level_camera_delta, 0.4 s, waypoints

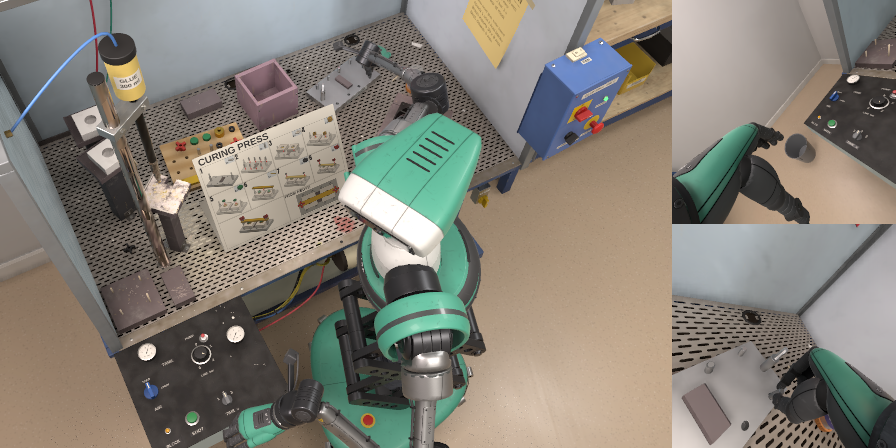R 176 1705 1620, 2 100 5, 36 -6 93, 0, tips 16 36 124, 17 55 126, 6 45 63, -10 43 56, -22 42 51. L -112 1503 397, 0 100 0, 99 0 17, 96, tips 15 12 123, 21 -106 124, 4 -106 125, -13 -107 122, -28 -104 102. Base. Camera 1758, 3 86 52, 100 -4 0

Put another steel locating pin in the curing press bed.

R501503500500500500501t502513495i502487495m500499501r500500500l500500500 L500500500 B500500500
